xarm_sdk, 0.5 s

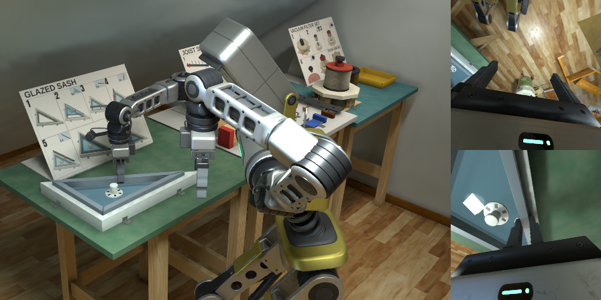R 445 -217 55, 0 0 -100, 17 -99 0, 16. L 229 253 319, 0 0 -100, 0 100 0, 110. Base. Camera 290 1282 906, -10 -89 -45, -100 8 6
right.set_servo_cartesian([445.3, -217.1, 55.3, -179.9, -0.1, 9.5])
right.set_gripper_position(121)
left.set_servo_cartesian([229.0, 253.2, 319.4, 180.0, 0.0, -180.0])
left.set_gripper_position(850)
base.move(0.0, 0.0, 0.0)

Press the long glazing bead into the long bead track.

right.set_servo_cartesian([445.3, -216.9, 39.0, -179.8, 0.0, 9.5])
right.set_gripper_position(2)
left.set_servo_cartesian([229.4, 253.0, 319.2, 180.0, 0.0, -180.0])
